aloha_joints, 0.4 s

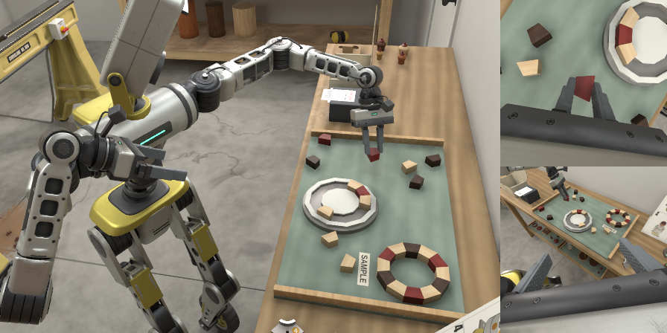R joints 70 42 -14 136 -77 89 10, 302 -84 363, 33 79 -53, 95 -26 19, 110. L joints 75 91 -78 83 -69 70 -52, 418 521 96, 34 -28 -90, -64 -77 0, 27. Torso joints 426. Base. Camera 945 -462 925, -57 53 -63, 72 69 -7
[1.307, 1.587, -1.362, 1.450, -1.210, 1.218, -0.900, 0.24, 1.229, 0.736, -0.252, 2.382, -1.345, 1.549, 0.176, 1.00, 0.426, 0.000, 0.000, 0.000]

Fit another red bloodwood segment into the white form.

[1.311, 1.583, -1.318, 1.604, -1.172, 1.337, -1.069, 0.15, 1.229, 0.737, -0.252, 2.382, -1.345, 1.549, 0.176, 1.00, 0.426, 0.000, 0.000, 0.000]
